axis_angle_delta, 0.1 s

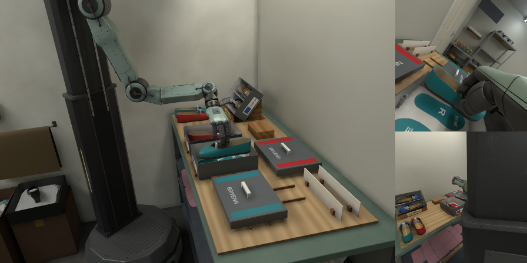R 597 191 139, 21 -19 -96, 73 -62 28, 0, tips 20 46 148, 30 66 150, 9 63 150, -13 52 67. Base. Camera 1367 -787 767, -62 66 -41, 75 66 -7

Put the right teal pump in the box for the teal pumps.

position: 0.1 0.1 -1.4; rotation: 0.03 -0.48 0.88 2.0; thumb: 0.0 1.0 -0.3; index: -0.1 -0.5 -0.2; middle: -0.1 -0.7 -0.4; ring: 0.0 0.0 0.0
base: 0.0 0.0 0.0
